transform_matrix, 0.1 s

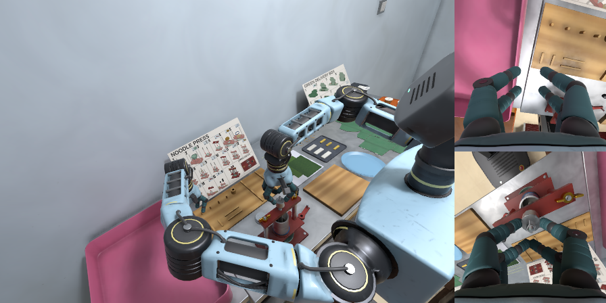R 356 94 251, 1 0 -100, 46 89 0, 23, tips 19 -18 130, 19 21 131, -19 4 125, -19 -6 126. L 565 330 175, 0 0 -100, 18 -98 0, 28, tips 18 22 131, 19 -22 131, -19 -23 131, -19 23 131. Base. Camera 11 429 832, 70 -37 -61, -57 -80 -17
right matrix: -0.886 0.463 0.007 0.356 0.463 0.886 -0.002 0.094 -0.007 0.002 -1.000 0.251; gripper: 0.023; thumb: 0.019 -0.018 0.130; index: 0.019 0.021 0.131; middle: -0.019 0.004 0.125; ring: -0.019 -0.006 0.126
left matrix: 0.984 0.176 0.003 0.565 0.176 -0.984 -0.002 0.330 0.003 0.002 -1.000 0.175; gripper: 0.028; thumb: 0.018 0.022 0.131; index: 0.019 -0.022 0.131; middle: -0.019 -0.023 0.131; ring: -0.019 0.023 0.131
base: 0.000 0.000 0.000

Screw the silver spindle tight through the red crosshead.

right matrix: -0.621 0.784 0.005 0.351 0.784 0.621 -0.005 0.088 -0.007 0.000 -1.000 0.251; gripper: 0.008; thumb: 0.019 -0.001 0.124; index: 0.019 -0.008 0.118; middle: -0.019 -0.008 0.119; ring: -0.019 0.007 0.120
left matrix: 0.984 0.176 0.004 0.564 0.176 -0.984 -0.001 0.330 0.004 0.002 -1.000 0.175; gripper: 0.029; middle: -0.019 -0.022 0.131
